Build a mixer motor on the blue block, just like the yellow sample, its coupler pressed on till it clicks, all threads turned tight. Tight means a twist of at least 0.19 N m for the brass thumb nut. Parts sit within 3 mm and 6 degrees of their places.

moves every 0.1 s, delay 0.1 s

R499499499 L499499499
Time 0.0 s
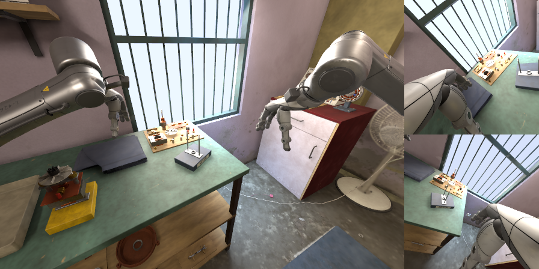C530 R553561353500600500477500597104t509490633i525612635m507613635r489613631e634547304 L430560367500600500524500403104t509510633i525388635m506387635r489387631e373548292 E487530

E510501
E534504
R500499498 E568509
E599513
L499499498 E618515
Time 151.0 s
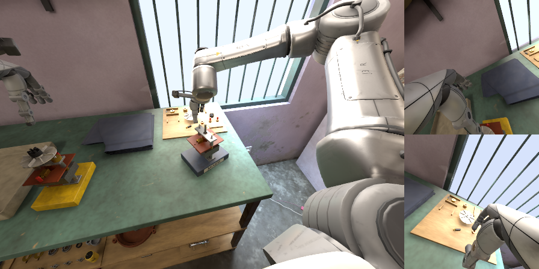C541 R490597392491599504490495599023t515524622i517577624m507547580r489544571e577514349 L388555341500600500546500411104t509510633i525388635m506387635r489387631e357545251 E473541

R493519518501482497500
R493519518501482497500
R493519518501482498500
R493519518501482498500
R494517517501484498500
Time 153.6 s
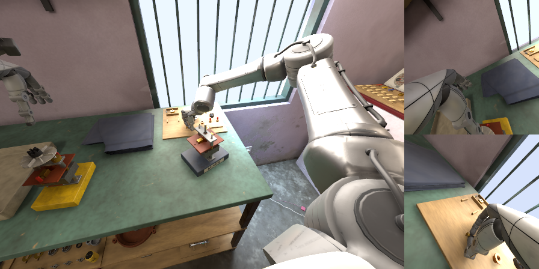C541 R482622406498600503444496583002t518537621i519564622m507547578r489544570e568529356 L388555341500600500546500411104t509510633i525388635m506387635r489387631e357545251 E473541

Rt499495502i499505502m500500501
Rt500499501i500500501
Rt500504501i500496501
hold
Rt501505500i501495500
Rt501506500i501494500
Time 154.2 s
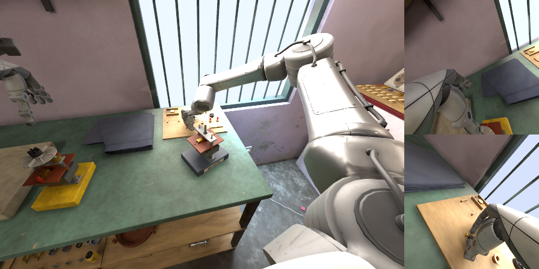C541 R482621406498600503444496583004t517536623i518566624m507547580r489544571e569529356 L388555341500600500546500411104t509510633i525388635m506387635r489387631e357545251 E473541

Rt501506500
R501501498t501505500i500495500
Rt500501499i500498499
Rt500504498i500496498m500500499r500500499
Rt500506497i501494497m500500496r500500497
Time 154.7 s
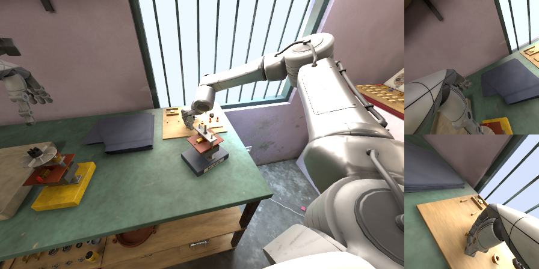C541 R482621406498600503444496583000t518541623i519561624m507547580r489544571e569529356 L388555341500600500546500411104t509510633i525388635m506387635r489387631e357545251 E473541

R501500498t500506498
R501495498t500505498m500500497r500500497
R500488499t500505498m500500497r500500497
R500478499t500505498m500500497r500500497
R500471498t500505498m500500497r500500497
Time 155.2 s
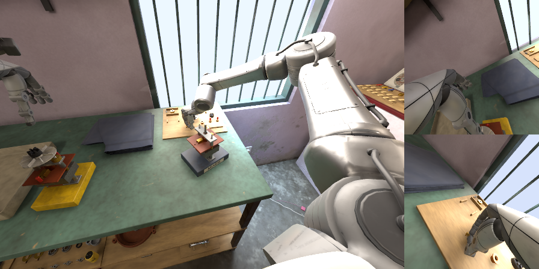C541 R482618406498600503444496583000t518542622i519560623m507547574r489544566e570527355 L388555341500600500546500411104t509510633i525388635m506387635r489387631e357545251 E473541

R500468497t500505498m500500497r500501497
R501467497
R501468494t500505498m500500497r500501497e504485494
R502469489
R503470480
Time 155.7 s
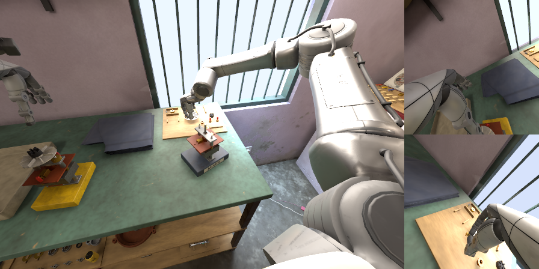C541 R482603405498600503444496583000t518542622i519560623m507547570r489545562e573521352 L388555341500600500546500411104t509510633i525388635m506387635r489387631e357545251 E473541

R504471471t500505498m500501498r500502499
R506474461
R507477453
R508478450
R508479448e512484487
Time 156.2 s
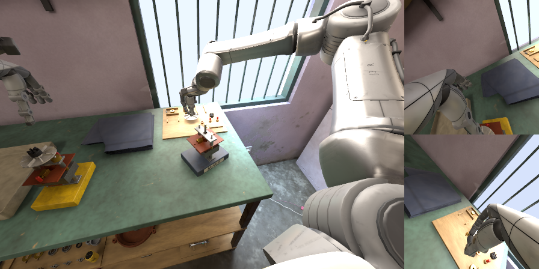C541 R485588386497600504444495583000t518542622i519560623m507548568r489547560e583510344 L388555341500600500546500411104t509510633i525388635m506387635r489387631e357545251 E473541

R508480448e511483487
R508480448500500499500
R508483449t500505499
R508488452t500505499
R506499461t500505498
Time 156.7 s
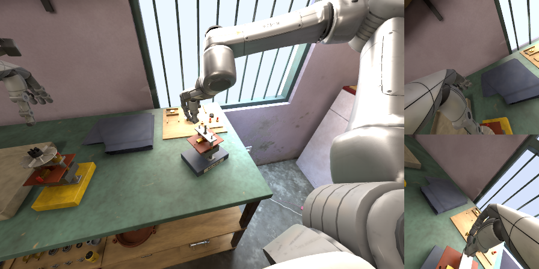C541 R490578359497600505444494583000t518542622i519560623m507548568r489547560e589503337 L388556342500600500546500411104t509510633i525388635m506387635r489387631e356545251 E473541

R504510472t500505498
R502521483t500505498e491501506
R501527492t500505498e489505509
R500528496t500505498e488508511
R501527498t500505498e489510512
